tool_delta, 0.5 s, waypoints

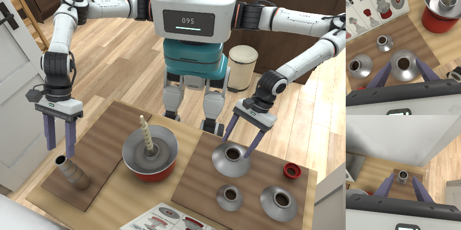R -376 571 337, -20 85 -49, -92 0 38, 62. L 187 708 408, -34 88 -32, -69 0 72, 84. Base. Camera 1587, -5 78 62, 100 6 0

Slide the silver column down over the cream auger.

R500500540500501501500 L500500500500500500500 B500500500
